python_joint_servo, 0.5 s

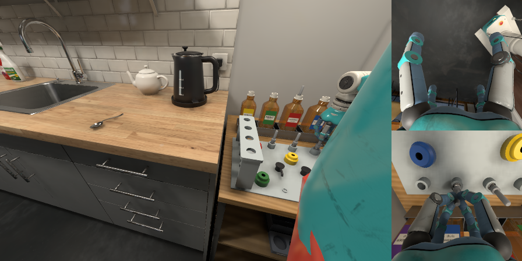R joints -31 47 40 75 56 -85 -32, 73 -740 88, 0 0 -100, 96 -27 0, 5, tips 0 -9 123, 9 0 123, 0 10 123, -9 0 123. L joints 66 59 -59 89 -96 91 -48, 507 315 291, 0 0 -100, 0 -100 0, 126, tips 0 73 123, 73 0 123, 0 -73 123, -73 0 123. Torso joints 561. Base. Head -47 33. Camera 136 -66 415, 57 -61 -54, -73 -68 0
right.servo_j([-0.535, 0.816, 0.702, 1.310, 0.975, -1.475, -0.555])
right.gripper.move(0.005)
right.move_thumb(0.000, -0.009, 0.123)
right.move_index(0.009, 0.000, 0.123)
right.move_middle(0.000, 0.010, 0.123)
right.move_ring(-0.009, 0.000, 0.123)
left.servo_j([1.148, 1.029, -1.036, 1.552, -1.669, 1.597, -0.840])
left.gripper.move(0.126)
left.move_thumb(0.000, 0.073, 0.123)
left.move_index(0.073, 0.000, 0.123)
left.move_middle(0.000, -0.073, 0.123)
left.move_ring(-0.073, 0.000, 0.123)
torso.move(0.561)
base.move(0.000, 0.000, 0.000)
head.move(-0.821, 0.575)

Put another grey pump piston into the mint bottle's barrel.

right.servo_j([-0.546, 0.924, 0.772, 1.411, 1.044, -1.633, -0.456])
right.gripper.move(0.000)
right.move_thumb(0.000, 0.000, 0.119)
right.move_index(-0.003, 0.000, 0.116)
right.move_middle(0.000, -0.002, 0.116)
right.move_ring(0.002, 0.000, 0.117)
left.servo_j([1.148, 1.028, -1.036, 1.551, -1.669, 1.597, -0.840])
